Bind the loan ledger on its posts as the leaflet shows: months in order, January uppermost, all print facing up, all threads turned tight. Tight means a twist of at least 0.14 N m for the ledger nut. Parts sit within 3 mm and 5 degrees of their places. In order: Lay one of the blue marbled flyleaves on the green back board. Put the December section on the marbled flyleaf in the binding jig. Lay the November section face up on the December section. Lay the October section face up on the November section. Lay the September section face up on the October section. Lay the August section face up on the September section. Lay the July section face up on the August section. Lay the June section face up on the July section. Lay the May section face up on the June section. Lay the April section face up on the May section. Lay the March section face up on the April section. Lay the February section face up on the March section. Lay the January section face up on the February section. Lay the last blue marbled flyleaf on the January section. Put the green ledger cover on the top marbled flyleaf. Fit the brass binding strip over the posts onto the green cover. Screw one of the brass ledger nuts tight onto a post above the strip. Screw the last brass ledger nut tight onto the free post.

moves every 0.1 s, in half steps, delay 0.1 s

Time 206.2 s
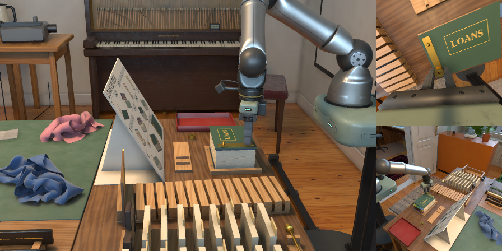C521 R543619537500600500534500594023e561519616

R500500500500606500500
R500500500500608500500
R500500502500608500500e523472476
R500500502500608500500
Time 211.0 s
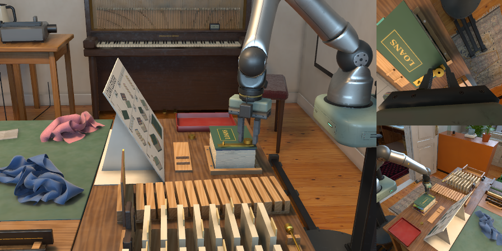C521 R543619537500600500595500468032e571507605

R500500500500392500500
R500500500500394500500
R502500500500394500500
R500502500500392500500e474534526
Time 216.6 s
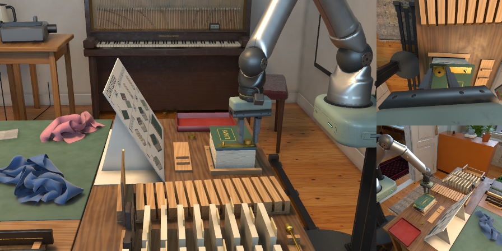C521 R543619537500600500405500470032e588498586

R500500500500394500500
R500500500500392500500
R500500500500392500500
R500500500500394500500
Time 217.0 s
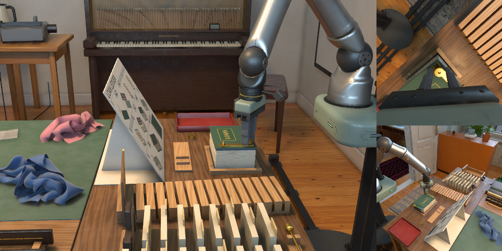C521 R543619537499600500468500405032e582500594

R500500500502394500500e470516531
R500502500502392500500
R498500500500394498500
R502500500500394498500
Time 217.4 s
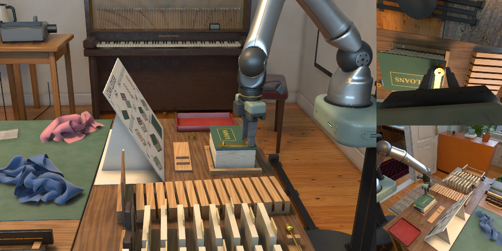C521 R543619537500600500548500412032e576504601

R500500500500394500500
R500500500500392500500e473524533
R500500500500392500500
R498502500500394500500
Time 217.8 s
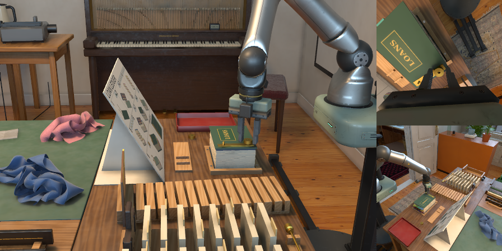C521 R543619537500600500597500477032e570509607

R500500500500394500500
R500500500500392500500e472530531
R500500500500392500500
R500502500500394500500
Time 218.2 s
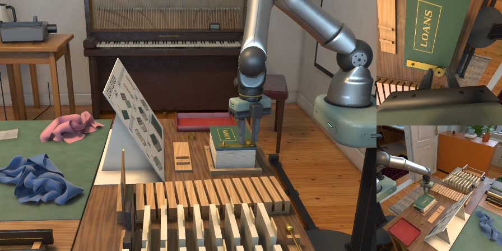C521 R543619537500600500583500556032e564515613

R500500500500394500500e475532524
R500500500500392500500
R500502500500392500500
R502502500500398500500e481534519
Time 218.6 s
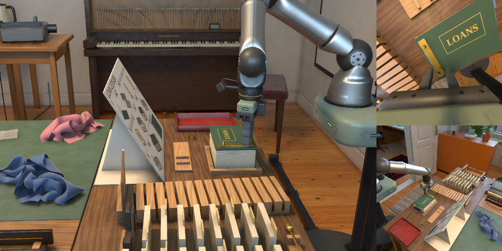C521 R543619537500600500513500599032e559522618

R500500502500422500500
R500500500500448500500
R500500500500474500500
R500500500500492500500
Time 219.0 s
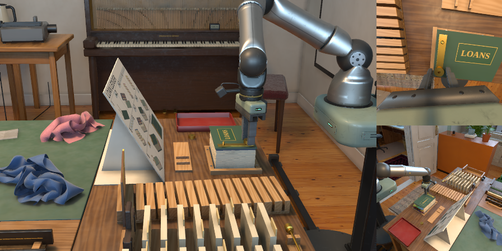C521 R543619537500600500471500596032e557526620

R500500500
hold
R500500500500500500468
hold
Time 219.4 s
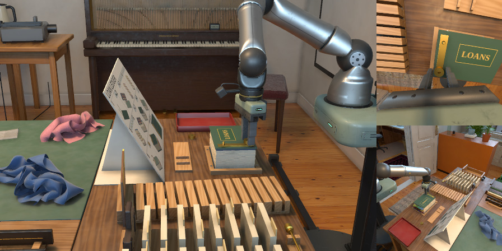C521 R543619537500600500470500595028e557526620

hold
hold
R500500500500504500500
R500500500500524500500
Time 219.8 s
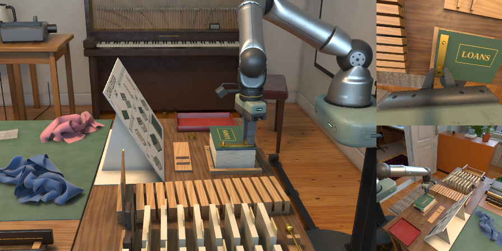C521 R543619537500600500471500596023e557526620

R500500500500548500500
R500500500500574500500e511482492
R500500500500596500500
R500500500500606500500
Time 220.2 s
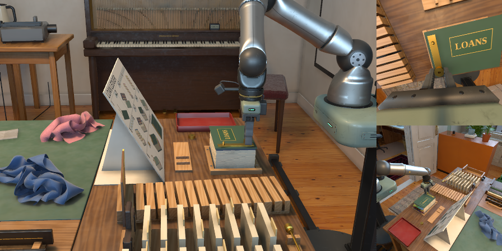C521 R543619537500600500525500597023e559522617

R500500500500608500500e521468480
R500500502500608500500
R500500502500606500500
R500500502500606500500e522470474
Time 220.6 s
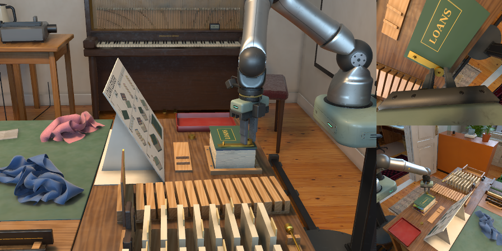C521 R543619537500600500583500556023e563516614

R500500500502608500500
R500500500502608500500
R500500500500606500500e526476474
R500500500500606500500
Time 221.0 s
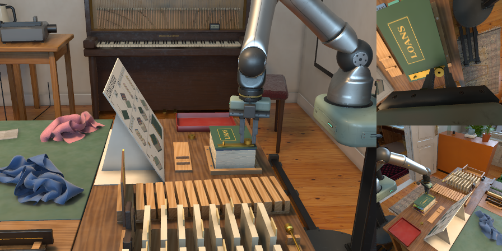C521 R543619537500600500594500466022e570508606

R500500500500608500500
R500500500500608500500e524480474
R500500500500608500500
R500498500500608500500
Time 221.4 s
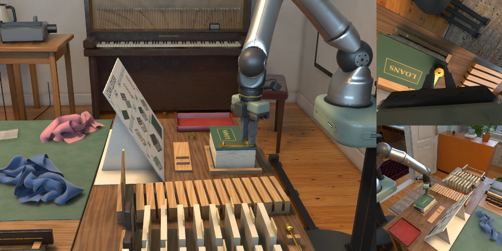C521 R543619537500600500538500407022e576504600

R500498500500606500500
R500498500500606500500
R500498500500608500500e522490474
R500498500500608500500
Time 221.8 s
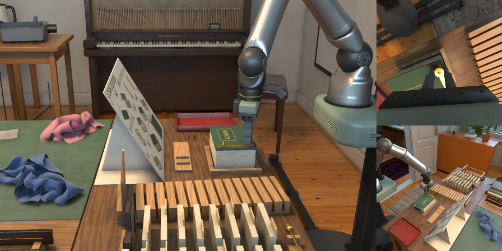C521 R543619537500600500457500410022e582500593

R500498500500606500500
R500498500500606500500
R500498500500604500500
R500498500500584500500e516496483
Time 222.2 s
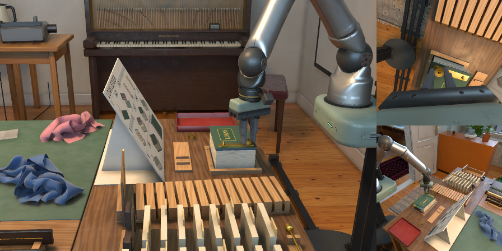C521 R543619537500600500405500470022e588499587

R500498500500558500500
R500498500500532500500
hold
hold
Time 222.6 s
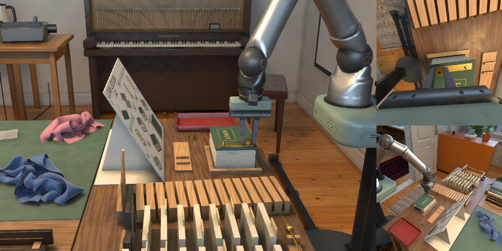C521 R543619537500600500400500497022e589498585

R500498500500502500515
hold
hold
hold
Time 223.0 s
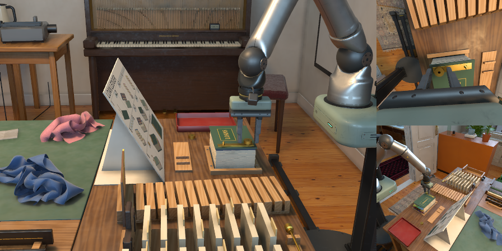C521 R543619537500600500400500498037e589498585

R500500502
R500490502500498500500
R497478505500496500500
R487472520500484500500
R474472539500468500500
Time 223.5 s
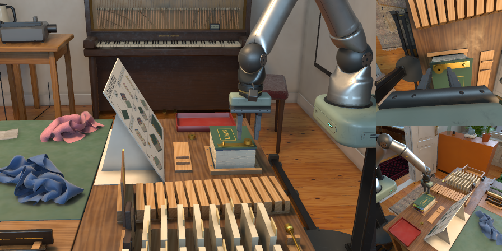C521 R542615539500600500400500492037e590497588

R459482561500450500500
R447496577500436500500
R442504584500432500500
R442508584500430500500
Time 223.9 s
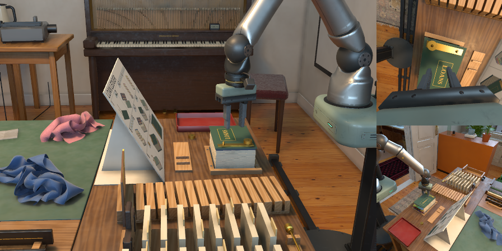C521 R531613555500600500414499449037e585496599

R442510584500430500500e461516563
R442512584502430500500e462520565
R442516584502430500500
R444520582500430500500
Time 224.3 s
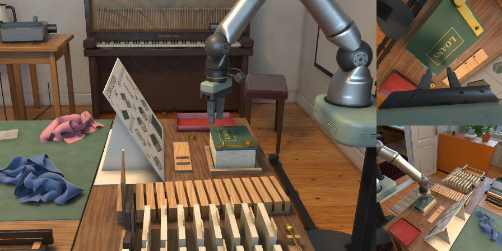C521 R518615574500600500453500412037e577501613

R446528581500430500500
R447536577500430500500
R452544566500434500500
R462548557500444500500
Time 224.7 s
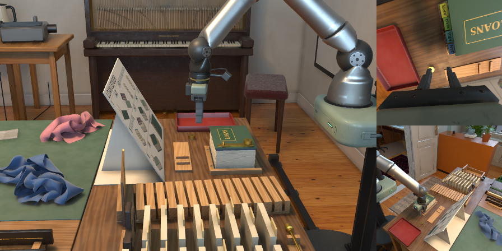C521 R506623591500600500504500400037e569510626

R475540536500462502500
R487528518500478502500
R495514507
hold
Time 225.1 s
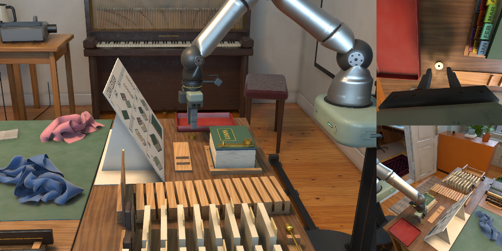C521 R503630596500600500524500403037e565515630

R500500500500500500500
hold
hold
R502508500
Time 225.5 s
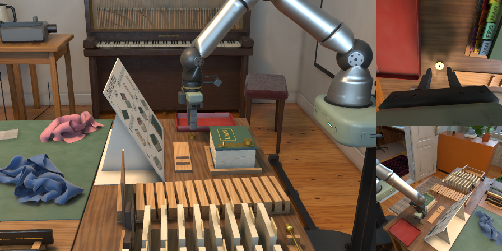C521 R502630596500600500524500403037e565515630

R502516498
R500526498
R500532498
R500530500
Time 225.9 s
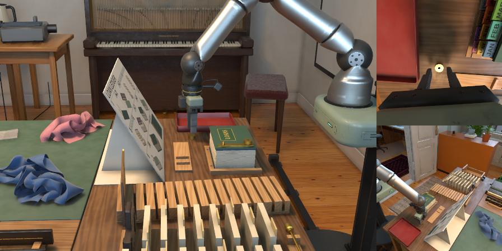C521 R503634596500600500524500403037e564517630

R500524500e490516504
R500518500
R500514500
hold
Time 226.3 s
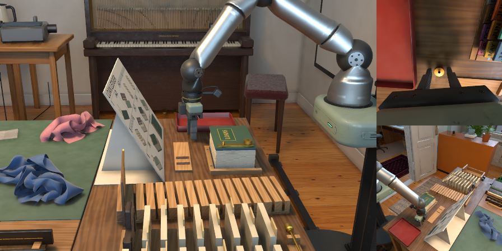C521 R503640596500600500524500403037e561521630

hold
hold
R500500500500500500463
hold
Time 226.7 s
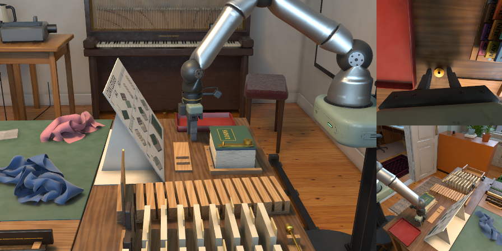C521 R503640596500600500524500403023e561521629

hold
hold
R500496500
R500488500500498500500
R503474495500484500500
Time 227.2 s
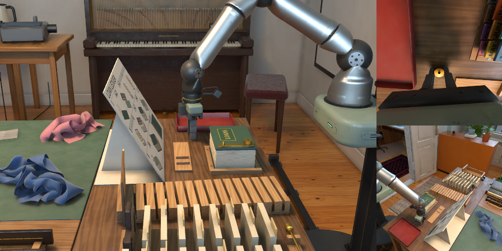C521 R503639596500600500524500403024e562520630

R504456489500464500500
R509444478500444500500
R513442466500424500500
R517446453502410500500
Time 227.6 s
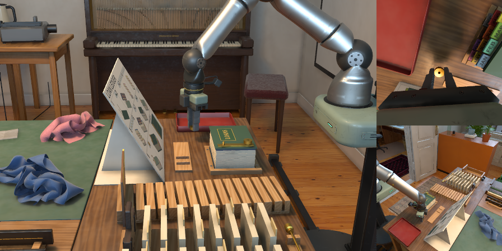C521 R504627591500600500562500422024e565515632

R522452446502406500500e505494507
R525460439500406498500
R524466435500406498500
R524472431500406500500
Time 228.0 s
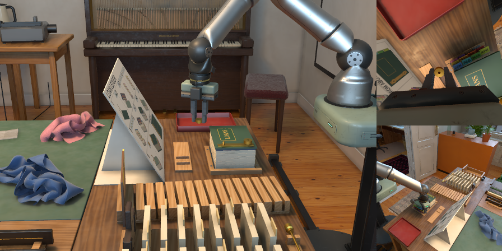C521 R509619580500600500597500475024e566514633

R527476429500406500500
R527482429500406500500e486516490
R527486427498406500500e482522487
R527488427498406500500e481524481
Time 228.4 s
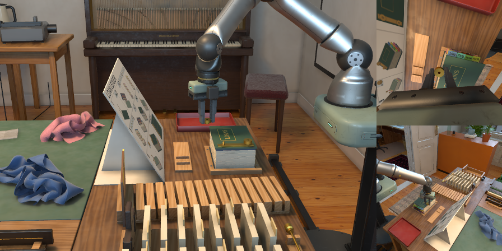C521 R516614562500600500584500554024e563517629

R527490427500406500500e480526475
R527494427500406500500e477528469
R529498427500406500500e477530467
R526504433500414500500e479532467
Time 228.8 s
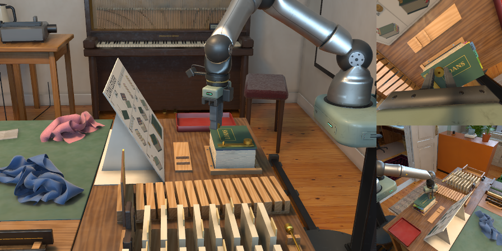C521 R522612545500600500526500597024e558523623

R522512444500428500500
R516514461498448500500
R507510479498474500500
R503508493500490500500
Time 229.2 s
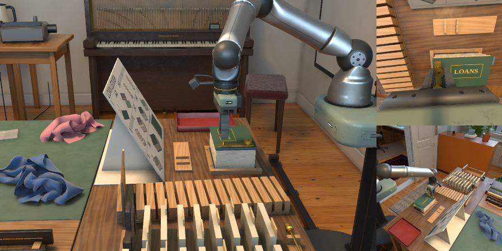C521 R526614536500600500486500599024e556528617

hold
R500500500
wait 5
R500502500
hold
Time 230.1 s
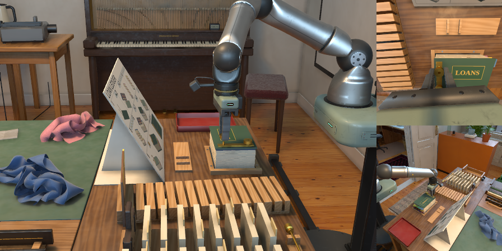C521 R526615536500600500484500599024e555529617

R500500500
hold
hold
R500504500
R498508500
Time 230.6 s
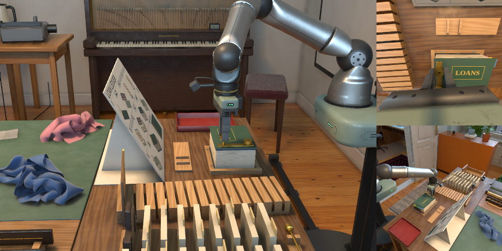C521 R526615536500600500484500599024e555529617

R498512500
R500514500
R500512500
R500508500
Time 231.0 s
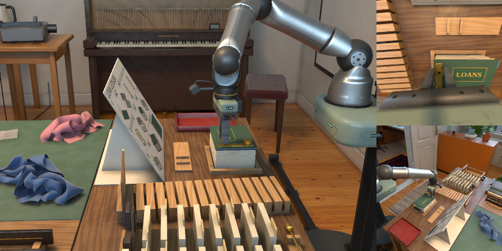C521 R525618536500600500484500599023e555530617

hold
hold
R500502500500520500500
R500502500500546500500
R500502500500574500500e507486491
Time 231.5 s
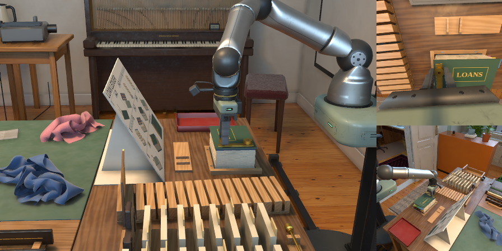C521 R526618536500600500496500600023e555529616

R500502500500596500500
R500502500500604500500
R500502500500608500500
R500502500500608500500e517476481
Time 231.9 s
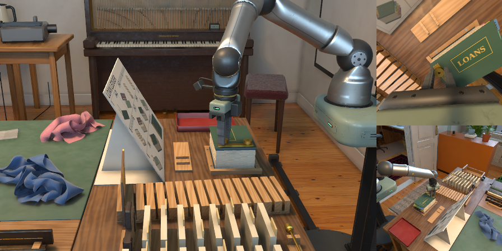C521 R526618536500600500564500577023e559523612

R500502500500606500500
R500502500500606500500
R500502500500608500500
R500502500500608500500e517478477
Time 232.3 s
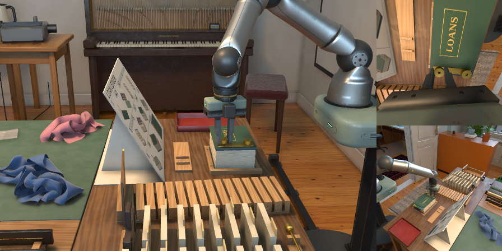C521 R525618536500600500600500505023e563517607

R500502500500608500500
R500502500500608500500
R500502500500608500500
R500502500500606500500
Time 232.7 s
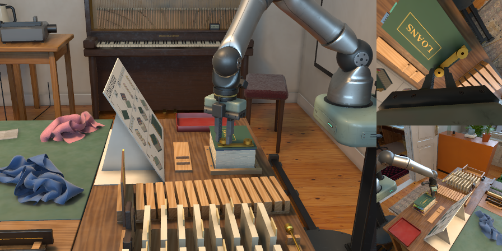C521 R525618536500600500570500429023e568512601

R500502500500606500500e518488475
R500502500500608500500
R500502500500608500500
R500502500500608500500
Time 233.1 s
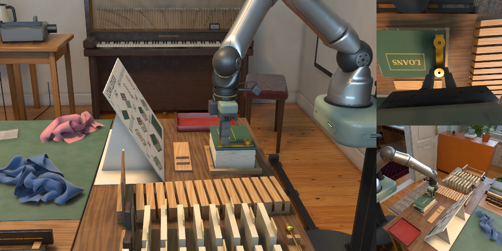C521 R525618536500600500495500400023e573509594

R500502500500608500500
R500502500500606500500e516492475
R500502500500606500500
R500502500500608500500
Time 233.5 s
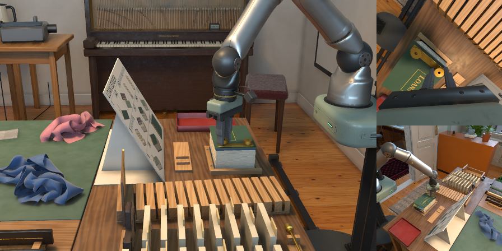C521 R525619536500600500422500437023e577507588

R500502500500608500500
R500502500500606500500
R500500500500602500500
R500500500500582500500e511498482
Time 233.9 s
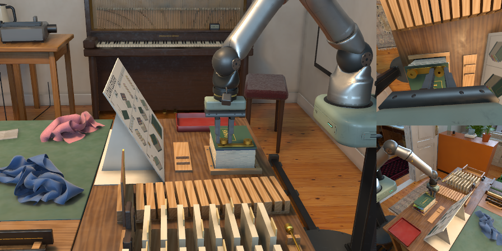C521 R525619536500600500400500505023e581506583

R500500500500554500500
R500500500500528500500
hold
hold
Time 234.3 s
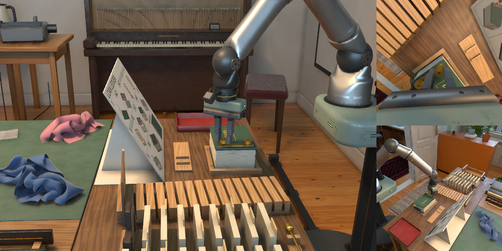C521 R525619536500600500413500549023e583505580

R500500500500500500510
R500500500500500500509
R500500500500496500500
R500500500500474500500
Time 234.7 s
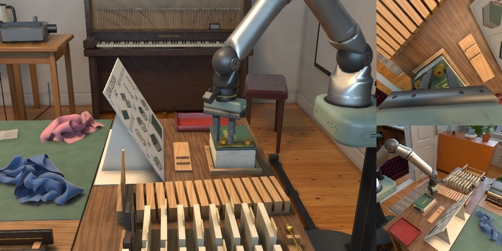C521 R525619536500600500413500549032e583505580

R500502500500450500500
R500502500500424500500
R500500500500402500500
R500500500500394500500
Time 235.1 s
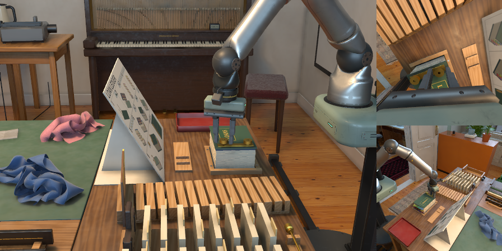C521 R526619536500600500400500504032e580506584

R500500500500394500500e477508534
R498500500500394500500
R498500502500392500500
R500500500500392500500
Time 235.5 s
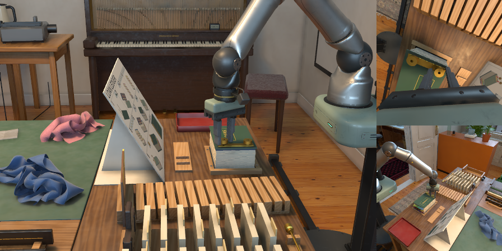C521 R525619536500600500430500429032e575508591

R502500500500394500500
R500500500500394500500e475514532
R500500500500392500500
R498500500500392500500
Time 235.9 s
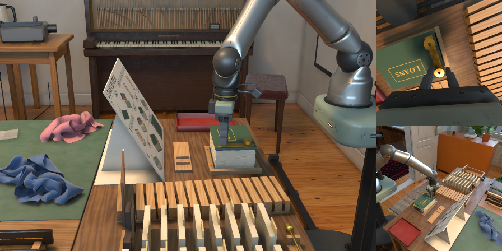C521 R526619536500600500496500400032e572509596

R500500498500394500500
R500500500502394500500
R500500500500392500500e476524530
R502500500500392500500
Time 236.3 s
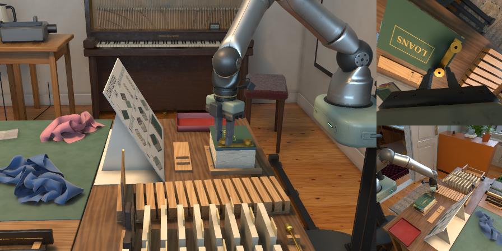C521 R525619536500600500571500429032e567513601

R500502502500394500500
R500502500500394500500
R500500500500392500500e476528526
R500500500500392500500
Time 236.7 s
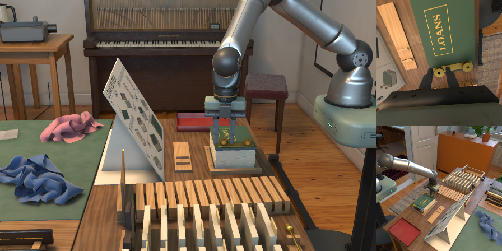C521 R525619536500600500600500505032e563518608

R500500500500394500500
R500500500500394500500e483528521
R500500500500396500500
R500502500500414500500
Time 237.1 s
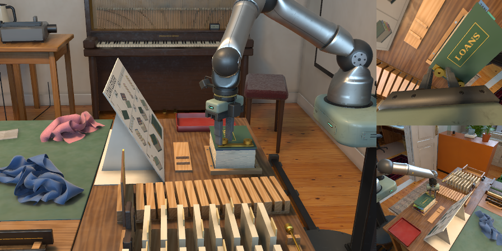C521 R525619536500600500555500583032e557526614

R500500500500438500500e490520512
R500500500500468500500
R500500500500490500500
hold
